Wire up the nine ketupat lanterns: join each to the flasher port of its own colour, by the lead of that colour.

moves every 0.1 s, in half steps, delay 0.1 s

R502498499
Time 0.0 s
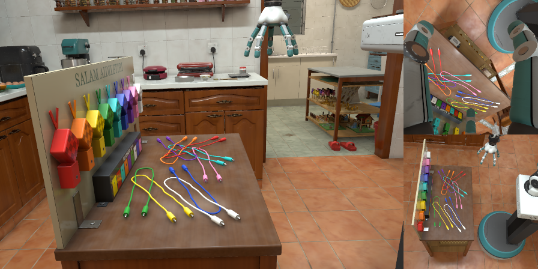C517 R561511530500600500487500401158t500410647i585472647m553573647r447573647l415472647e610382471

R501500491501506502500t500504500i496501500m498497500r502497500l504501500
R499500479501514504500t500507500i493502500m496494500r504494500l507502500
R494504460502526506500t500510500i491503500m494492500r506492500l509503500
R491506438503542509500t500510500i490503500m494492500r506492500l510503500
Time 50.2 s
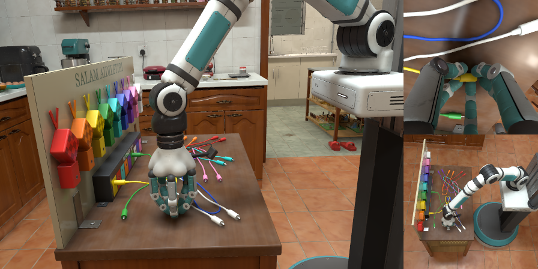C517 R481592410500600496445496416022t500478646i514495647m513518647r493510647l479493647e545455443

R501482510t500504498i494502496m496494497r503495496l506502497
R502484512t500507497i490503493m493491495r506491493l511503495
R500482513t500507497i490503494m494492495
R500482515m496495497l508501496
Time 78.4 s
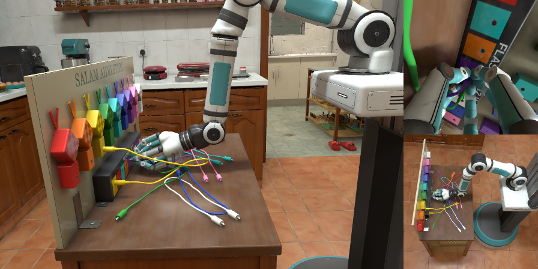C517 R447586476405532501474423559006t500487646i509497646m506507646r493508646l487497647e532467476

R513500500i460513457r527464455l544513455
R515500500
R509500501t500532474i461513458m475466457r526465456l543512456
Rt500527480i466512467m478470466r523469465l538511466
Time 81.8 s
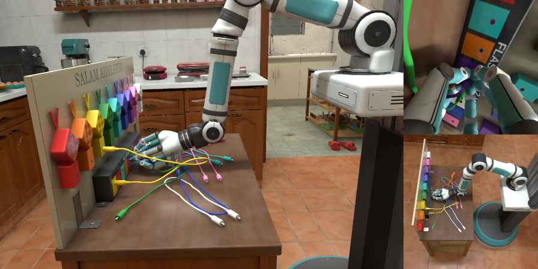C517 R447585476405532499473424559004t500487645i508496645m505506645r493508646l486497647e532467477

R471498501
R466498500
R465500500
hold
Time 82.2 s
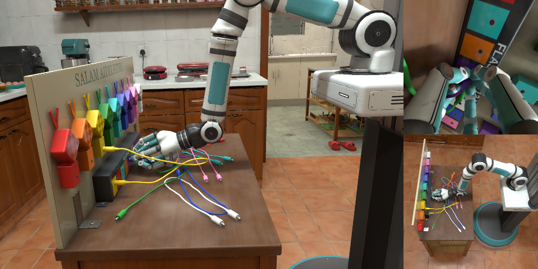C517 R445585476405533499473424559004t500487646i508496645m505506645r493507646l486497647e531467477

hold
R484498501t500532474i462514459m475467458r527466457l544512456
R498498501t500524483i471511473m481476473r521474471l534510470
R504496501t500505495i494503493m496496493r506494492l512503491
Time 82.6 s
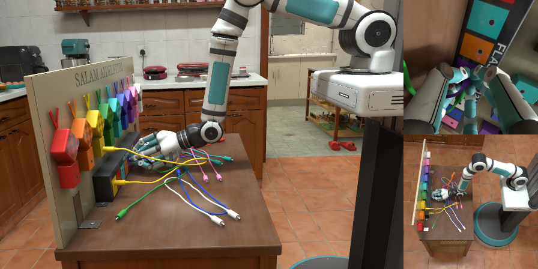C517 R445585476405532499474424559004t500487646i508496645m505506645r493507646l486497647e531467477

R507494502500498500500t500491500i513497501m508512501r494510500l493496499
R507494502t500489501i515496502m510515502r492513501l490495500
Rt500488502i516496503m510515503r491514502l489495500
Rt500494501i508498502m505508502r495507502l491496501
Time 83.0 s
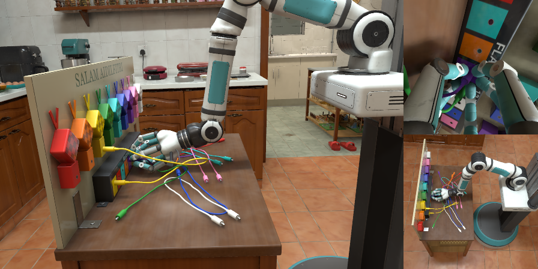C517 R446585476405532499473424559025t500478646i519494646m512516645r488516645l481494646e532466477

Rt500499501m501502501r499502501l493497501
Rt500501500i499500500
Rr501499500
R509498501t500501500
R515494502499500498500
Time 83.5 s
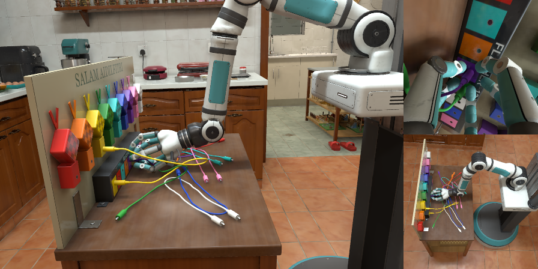C517 R446585476405532499473424559034t500475647i524492647m515520647r485520647l475492646e532466477

R528488502499500496500l498499501
R540482502500500494500
R564470504506498486500l500499501
R580460503514492477500l501500501
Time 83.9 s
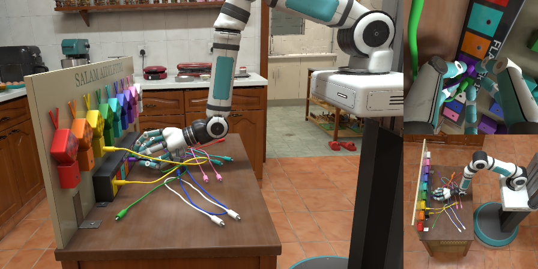C517 R452583476406535499471424559033t500476647i523492647m514520647r486520647l473491647e534461477

R573462501527482465500l503501500
R556470498540472454500
R537478497547464450500
R524484497547460450500
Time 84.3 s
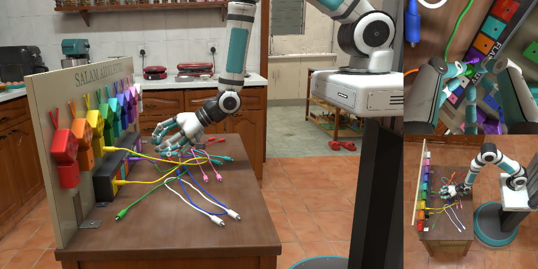C517 R467576476418558497446425538033t500476647i523492647m514520647r486520647l475491647e546442478

R520486496545454449500l501501499
R520486496543450449500
R520486496539446449500
R521486494534444446500
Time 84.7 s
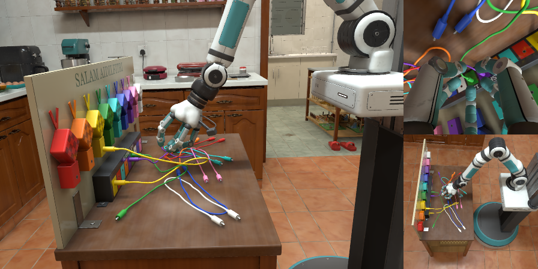C517 R472575475446584499416446492033t500476647i523492647m514520647r486520647l477492647e556433476

R522490496531444445500
R522498496527446444500
R513520496518460455500
R506538498508476470500
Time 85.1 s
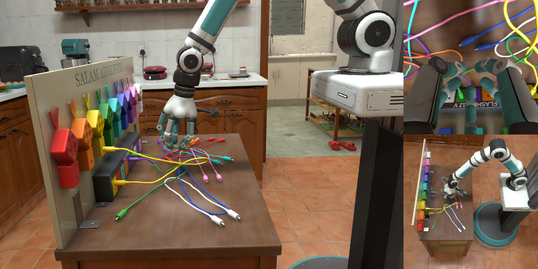C517 R478573474483598505416489447033t500476647i523492647m514520647r486520647l477493646e554434474

R502534501502490485500
R502520501501498496500
hold
R502502501500500500500
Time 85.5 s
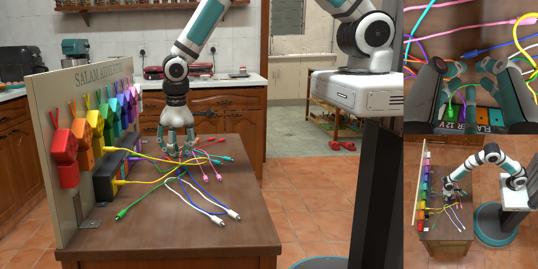C517 R479580474497600508421502438033t500476647i523492647m514520647r486520647l477493646e548440473

hold
hold
R509506501502500501500
R515516502505498503500
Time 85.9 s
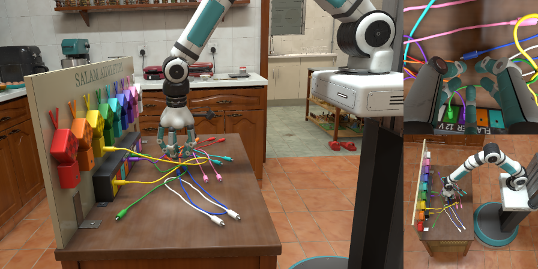C517 R479581474497600508421503438033t500476647i523492647m514520647r486520647l477493646e548441473

R521528502507498504500
R521534502507498504500
R515532502507500502500
R509524501
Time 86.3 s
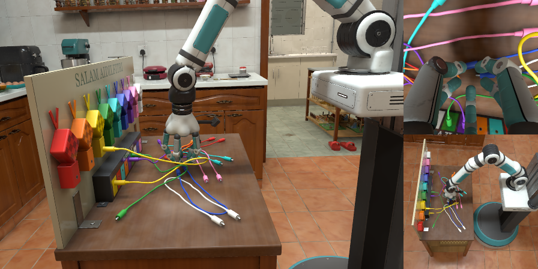C517 R483587474495599513422504437033t500476647i523492647m514520647r486520647l477493646e546442471

R505520503500500500500
R503516503
R501512504493500498500
R501506504486500496500
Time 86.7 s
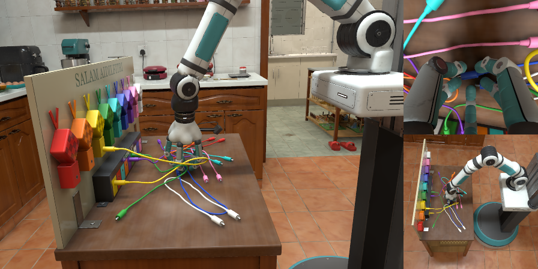C517 R484592474495599514422505438033t500476647i523492647m514520647r486520647l477493646e544445470

R502504506486500494500
R501506504488500495500
hold
hold
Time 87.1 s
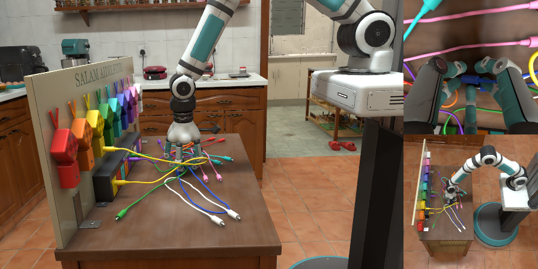C517 R484593474498600506422502437032t500476647i523492646m514520646r486520647l476493646e543446473

R501500502l501500501
hold
Rt500503500i499501500m499499500r501498500l500499500
R502500501t500506500i496502500m497496500r503496500
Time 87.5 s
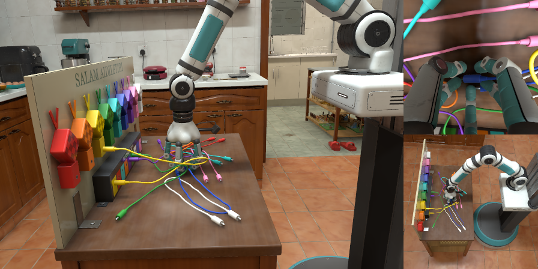C517 R484593474498600505422502437032t500476647i523492646m514519646r486520647l477493647e543446474

Rr503496500
Rt500506500i496502500m497496500r503496500l499500500
R501500504t500506500i498501500m499500500r503495500
R500500506t500506500i501500500m501500500r503495500
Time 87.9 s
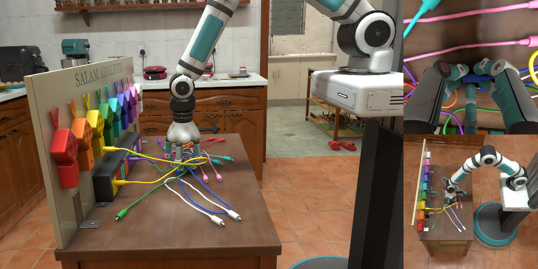C517 R484593474498600505422501437023t500482647i520493647m512517647r488516647l476492647e543446474

Rt500506500i501500500m501501500r504495500
R501494504t500506500r504495500
R501490504t500502499i499500500m499499500r502498499l501500500
R502484501t500504497i495502498m496494497r504494496l506502498
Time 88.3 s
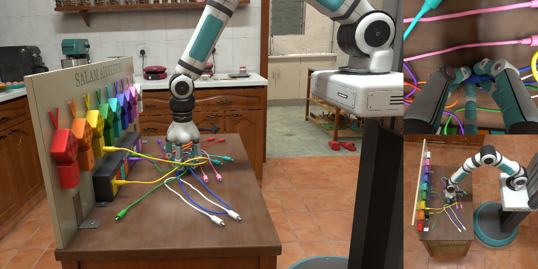C517 R483592475498600505422501437016t500488648i520493647m513518647r491512648l476492647e543446474

R503480497t500507494i490504495m493490494r506490492l510503495
R504482493t500509495i489504495m493490494r507490493l510504495
R506484492i492503496m496493496
R505484490i495503498r506490494l505502498
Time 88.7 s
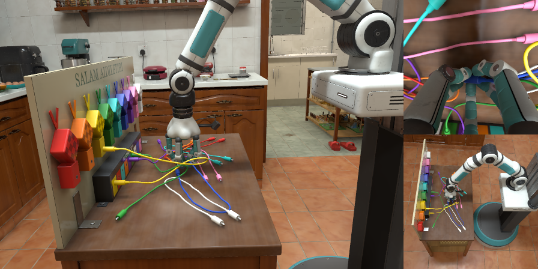C517 R484589474498600505422501437012t500488646i516494645m509514645r492511647l481494644e545444474

R507484489m498494498
R507482489r505489493l504501498
R506480492
R503486495
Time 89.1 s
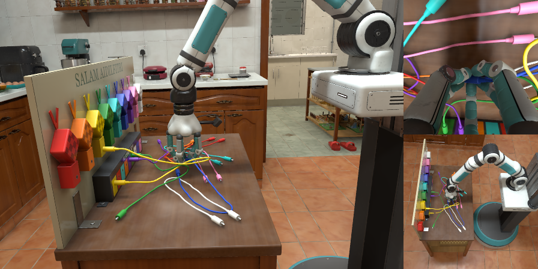C517 R485586472498600505422502437012t500489647i516494645m509514645r493511647l482494644e547442472

R502494499i496504497
hold
hold
R504496499t500516489i485508490m492484489r511479484l515504492
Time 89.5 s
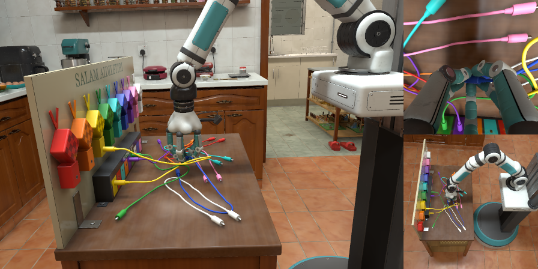C517 R485584471498600505422502437012t500489647i516494645m509514645r492511646l482494644e548441472

R505494494t500527479i471512476m483472475r519469469l528509479
R506494492t500533472i464514466m479467465r524463457l535512469
R506494492t500532472i470512472m481470469r523463456l529510474
R505494494t500530474i470509470m478474468r522463458l531510471
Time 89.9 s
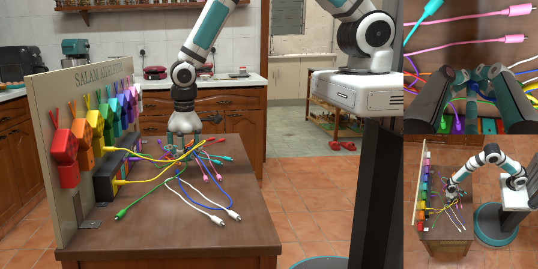C517 R485584470498600505422502437005t500491645i509498641m508507642r496513645l487496641e548440471

R505494494498500501500t500523482i475508478m481480477r513467469l523511480
R504492493t500519486i480506484m485484483r510471476l518509486
R504492493
Rm484484483
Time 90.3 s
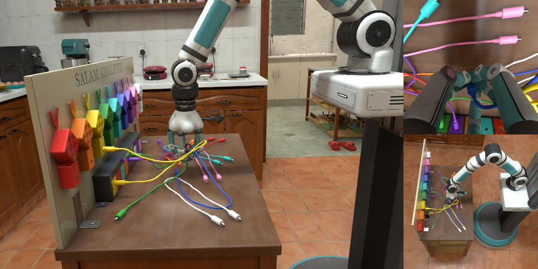C517 R486583468498600504422501437003t500494643i508497640m508506641r502513644l489495640e549439471

Rr510470476l519509485
hold
hold
R502484501501498502500
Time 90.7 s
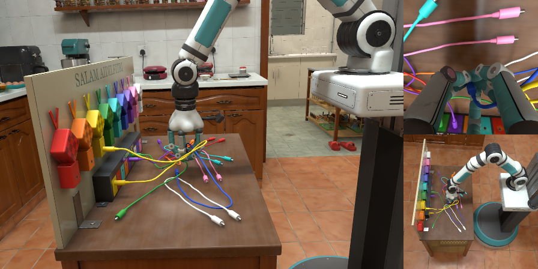C517 R486582467498600504422501437004t500494644i509496641m508506641r502513644l489494640e549439470

R503466503500494508500
R502446506500480521500
R502436512502462533500
R496436526506450546500
